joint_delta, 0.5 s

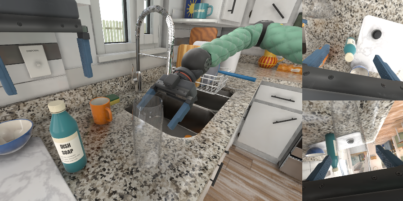R joints 106 49 -106 134 98 -24 -3, 558 33 160, 7 83 -56, -100 9 0, 110. L joints 115 52 -94 116 111 -98 65, 646 215 284, 0 0 -100, 0 100 0, 110. Torso joints 629. Camera 361 278 365, 58 -67 -46, -75 -66 2

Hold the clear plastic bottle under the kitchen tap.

R501459497489442513570500 L500501500501500500500500
